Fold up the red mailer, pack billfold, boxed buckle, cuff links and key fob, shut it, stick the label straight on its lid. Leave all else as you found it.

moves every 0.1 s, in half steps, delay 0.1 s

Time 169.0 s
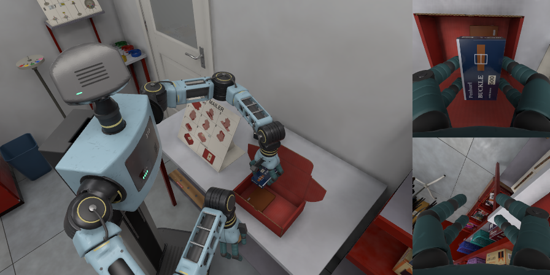C544 R501704332518596478535515593040t518472631i519528631m481528631r481472631e452660279 L536702396499600501432499573049t519532630i519467631m481467631r481532631e501641463

L496620503t500479495i500534488
L496612503
L496606503
L498600504
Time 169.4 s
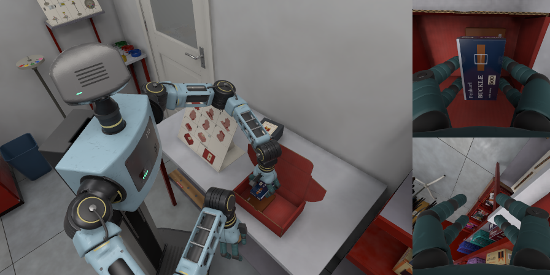C544 R501704332518596478535515593040t518472631i519528631m481528631r481472631e452660279 L536722396499600501432499573049t519532630i519467631m481467631r481532631e500649461

L499582502
L499558502
L497532501
hold
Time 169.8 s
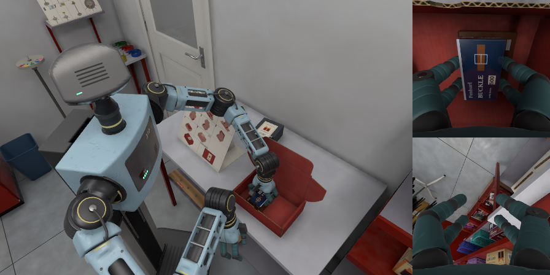C544 R501704332518596478535515593040t518472631i519528631m481528631r481472631e452660279 L536735396500600500432499573049t519532630i519467631m481467631r481532631e499654458

L496504503
hold
hold
hold
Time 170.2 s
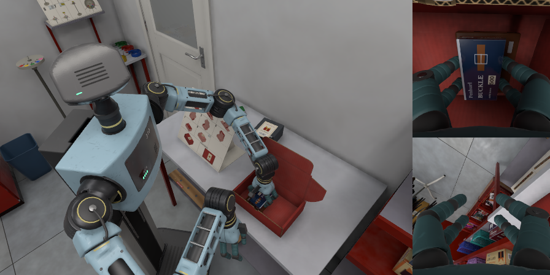C544 R501704332518596478535515593040t518472631i519528631m481528631r481472631e452660279 L536737396500600500432500573049t519532630i519467631m481467631r481532631e499654458

hold
hold
L499498502
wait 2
Lt500489498i500518496m500518496r500483496
Lt501500500i500501500m500501500r500501500
Lt500502500i500498500m500498500r500502500
L497500501t500504500i500496500m500496500r500504500
Lt499507500i500493500m500492500r500507500
Lt500508500i500493500r500508500
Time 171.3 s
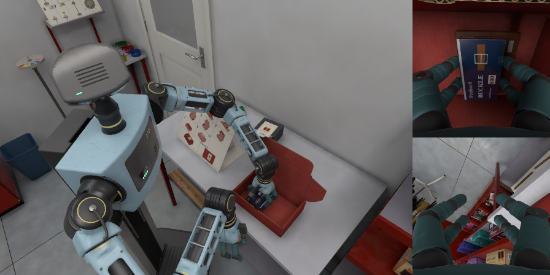C544 R501704332518596478535515593040t518472631i519528631m481528631r481472631e452660279 L536737396500600500432500573056t519535631i519464631m481464631r481535631e499654458

Lt500505500i500496500m500496500r500505500
hold
L497484501
L497458501
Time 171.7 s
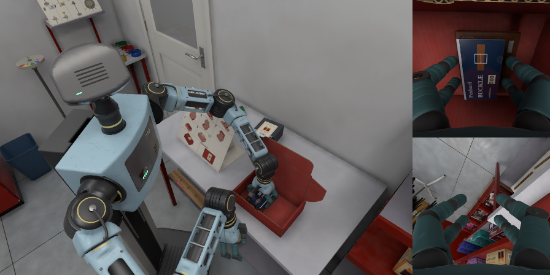C544 R501704332518596478535515593040t518472631i519528631m481528631r481472631e452660279 L536737396500600500432500573067t519541631i519459631m481459631r481541631e499654458

L499434502
L497422501
L497418501
L497416501
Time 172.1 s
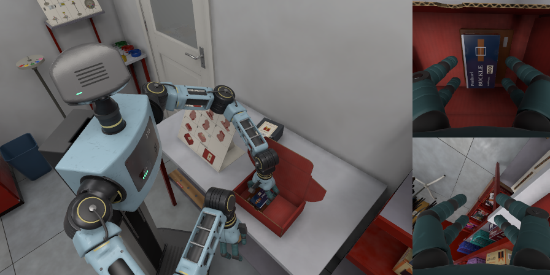C544 R501704332518596478535515593040t518472631i519528631m481528631r481472631e452660279 L536727397500600500432500573067t519542631i519459631m481459631r481541631e500649462

L497430501
hold
L498482499
hold
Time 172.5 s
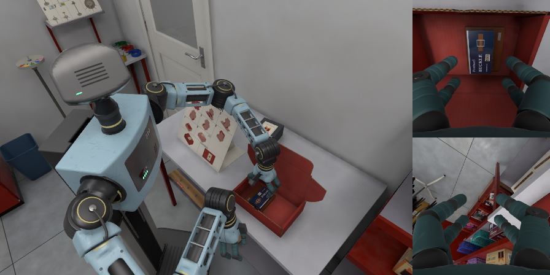C544 R501704332518596478535515593040t518472631i519528631m481528631r481472631e452660279 L535716397500600500432500573067t519542631i519459631m481459631r481541631e500646463

hold
hold
L497454501t500505500i500494500m500495500r500506500
L497410501t500506500i500493500m500493500r500507500
